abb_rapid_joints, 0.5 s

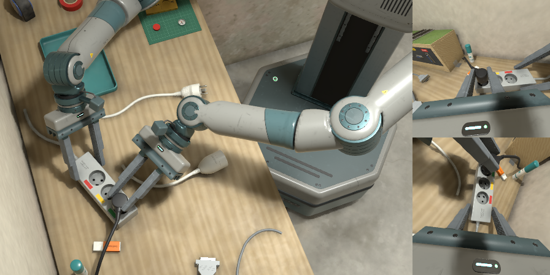R joints 28 46 -8 86 -114 81 -66, 686 -465 39, 45 35 -82, 87 -38 31, 64. L joints 75 -21 -105 59 -164 58 92, 734 -345 88, 83 -32 -46, -37 -93 -1, 35. Torso joints 716. Camera 1058 -44 1396, -38 -13 -91, -42 91 4
T_ROB_R: MoveAbsJ [28.3,46.0,-8.0,86.1,-113.5,80.6,-66.5], vmax, fine, tool0;
T_ROB_R: g_MoveTo 64.0;
T_ROB_L: MoveAbsJ [75.2,-21.0,-105.5,59.0,-164.4,58.0,91.6], vmax, fine, tool0;
T_ROB_L: g_MoveTo 35.4;
Set_torso [716.4];

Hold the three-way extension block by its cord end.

T_ROB_R: MoveAbsJ [28.0,45.8,-8.1,86.1,-113.7,80.3,-66.7], vmax, fine, tool0;
T_ROB_R: g_MoveTo 54.3;
T_ROB_L: MoveAbsJ [74.8,-21.7,-107.7,57.2,-164.6,56.6,93.4], vmax, fine, tool0;
T_ROB_L: g_MoveTo 25.4;
